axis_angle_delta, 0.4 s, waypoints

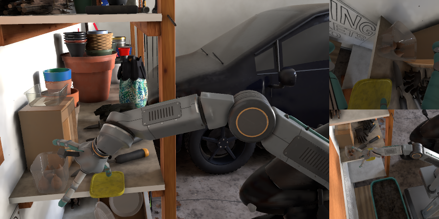R 362 755 64, 47 56 -68, 88 -28 37, 142, tips 0 -108 128, 93 54 131, -94 53 131. Camera -499 602 516, 95 -13 -30, -14 -99 -2

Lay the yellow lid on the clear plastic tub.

position: 4.7 -5.7 0.0; rotation: 0.37 -0.22 0.90 11.0; thumb: 0.0 0.3 0.2; index: -0.1 0.0 0.0; middle: 0.3 0.0 0.1
